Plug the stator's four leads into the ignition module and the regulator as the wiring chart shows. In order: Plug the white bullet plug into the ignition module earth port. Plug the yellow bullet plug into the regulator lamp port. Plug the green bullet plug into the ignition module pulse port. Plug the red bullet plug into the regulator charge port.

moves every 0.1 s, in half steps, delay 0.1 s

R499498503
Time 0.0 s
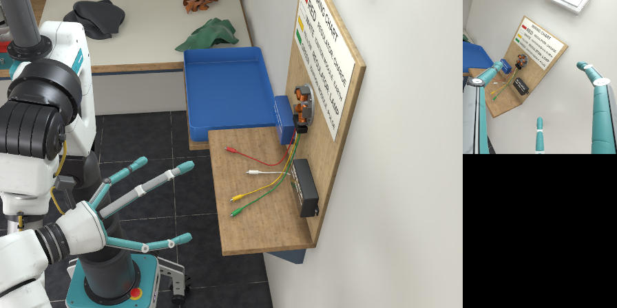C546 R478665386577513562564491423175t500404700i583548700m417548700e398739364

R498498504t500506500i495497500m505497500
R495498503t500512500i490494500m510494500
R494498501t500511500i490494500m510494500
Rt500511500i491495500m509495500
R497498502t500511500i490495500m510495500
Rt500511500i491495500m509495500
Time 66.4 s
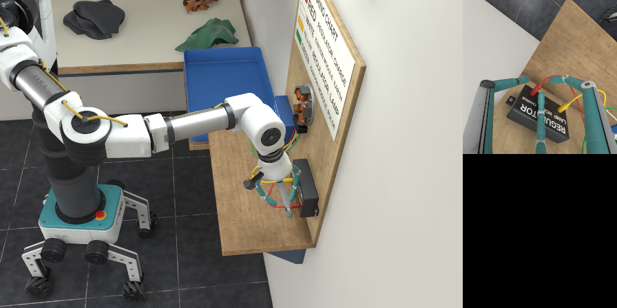C546 R542747443527596503481502598044t500467699i527516699m483514698e430674430

Ri503501500m477507501
R505492509m475507502
R505488509i503501501m474507502
R503480510m473507502
R494472510i503500501m472507502
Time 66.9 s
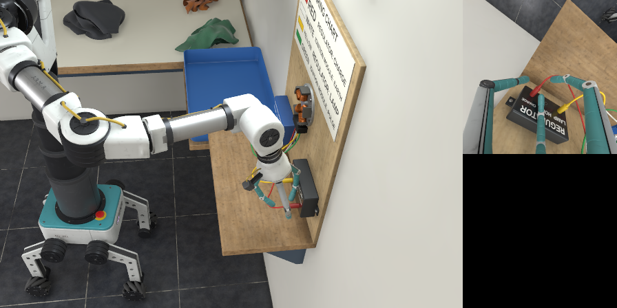C546 R541747443527596503480502598050t500467699i529517700m478516699e430674429

R481462511501502497500m472506501
R461458516501502490500m473505501e455484454
R435454523504502482500i499500500m478502500
R411462534504502475500m489501500
R396470543505500472500i498500499m509497500
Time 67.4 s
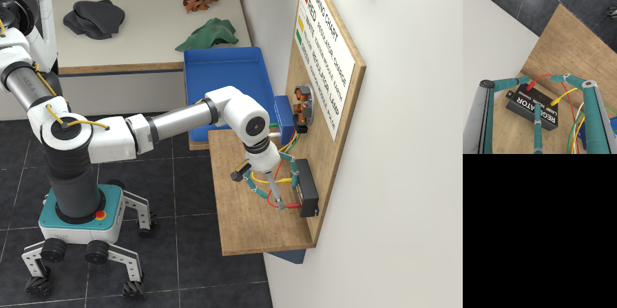C546 R535740446534594503481503598069t500467699i530517700m450521700e423671422

R393480551505500472500m519496499
R395488555505500472500m518496499
R403496552505500472500
R412500543505498472500m504499500
R426500532504498475500
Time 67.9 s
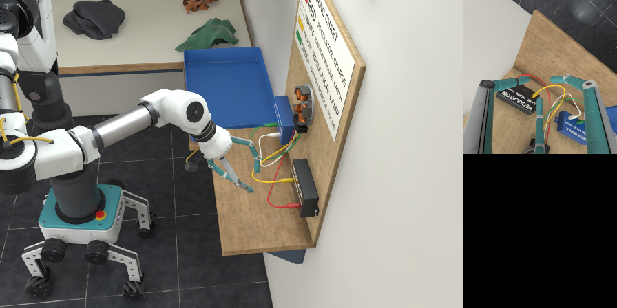C546 R515736456553584505483505598055t500467699i529517699m470517699e398671408

R445500520504498479500
R463500512504498486500
hold
R490498503502500496500
hold
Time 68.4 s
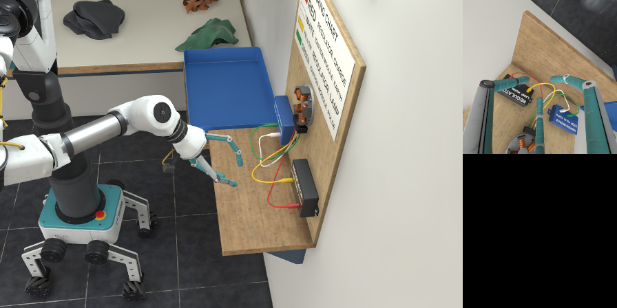C546 R506736459563577507482505598054t500467699i529517699m471517699e385670404

hold
hold
R499498503
hold
hold
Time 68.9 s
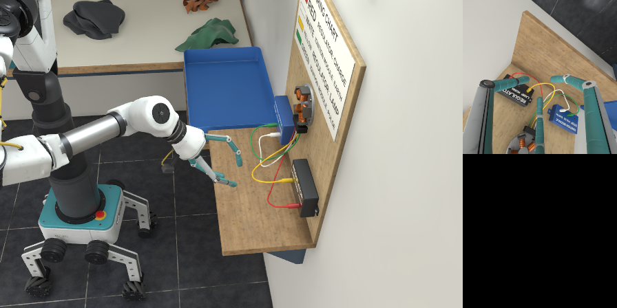C546 R506736459564577507483505598054t500467699i529517699m471517699e384670404

hold
hold
hold
hold
hold
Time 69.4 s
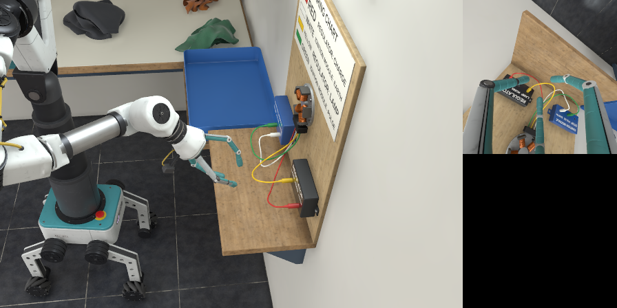C546 R506736459564577507483505598054t500467699i529517699m471517699e385670404

done
